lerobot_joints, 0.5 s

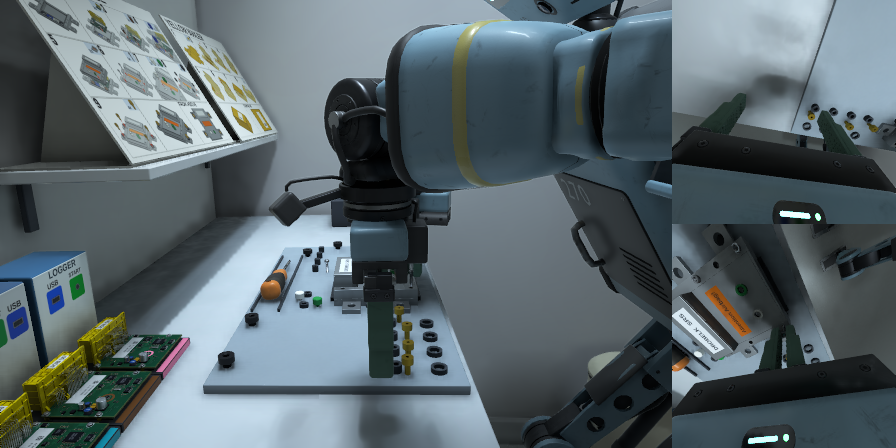R joints 122 5 -92 102 -88 88 -158, 395 60 72, 0 0 -100, -97 25 0, 8. L joints 135 66 -104 117 95 -87 51, 447 327 93, 0 0 -100, 1 -100 0, 101. Torso joints 368. Base. Camera 451 759 308, 8 -97 -23, -100 -7 -4
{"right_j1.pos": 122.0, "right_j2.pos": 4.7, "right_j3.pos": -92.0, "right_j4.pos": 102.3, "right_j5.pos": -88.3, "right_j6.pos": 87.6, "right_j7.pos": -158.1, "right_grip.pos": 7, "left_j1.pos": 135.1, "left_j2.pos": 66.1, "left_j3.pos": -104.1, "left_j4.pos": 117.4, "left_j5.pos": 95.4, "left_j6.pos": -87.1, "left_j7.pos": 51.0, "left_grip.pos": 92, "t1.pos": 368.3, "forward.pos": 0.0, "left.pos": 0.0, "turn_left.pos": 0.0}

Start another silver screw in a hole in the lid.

{"right_j1.pos": 120.9, "right_j2.pos": 4.6, "right_j3.pos": -93.1, "right_j4.pos": 102.2, "right_j5.pos": -89.7, "right_j6.pos": 86.7, "right_j7.pos": -158.1, "right_grip.pos": 0, "left_j1.pos": 135.1, "left_j2.pos": 66.1, "left_j3.pos": -104.1, "left_j4.pos": 117.4, "left_j5.pos": 95.4, "left_j6.pos": -87.1, "left_j7.pos": 51.0, "left_grip.pos": 92, "t1.pos": 368.3, "forward.pos": -0.1, "left.pos": 0.1, "turn_left.pos": 0.0}
